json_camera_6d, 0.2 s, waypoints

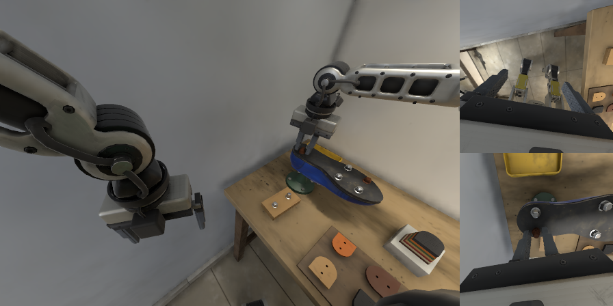R 232 -16 502, 0 74 67, 74 45 -50, 24. L -115 143 302, 0 74 67, 98 -14 16, 110. Base. Camera 491, 0 -74 -67
{"right": {"position": [0.232, -0.016, 0.502], "rotation": [0.669, -0.501, 0.550, 0.744, 0.446, -0.498], "gripper": 0.024}, "left": {"position": [-0.115, 0.143, 0.302], "rotation": [-0.209, -0.657, 0.724, 0.978, -0.141, 0.155], "gripper": 0.110}, "base": [0.000, 0.000, 0.000]}

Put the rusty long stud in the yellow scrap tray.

{"right": {"position": [0.232, -0.016, 0.502], "rotation": [0.951, -0.209, 0.229, 0.310, 0.635, -0.707], "gripper": 0.024}, "left": {"position": [-0.115, 0.143, 0.302], "rotation": [-0.209, -0.657, 0.724, 0.978, -0.141, 0.155], "gripper": 0.110}, "base": [0.000, 0.000, 0.000]}
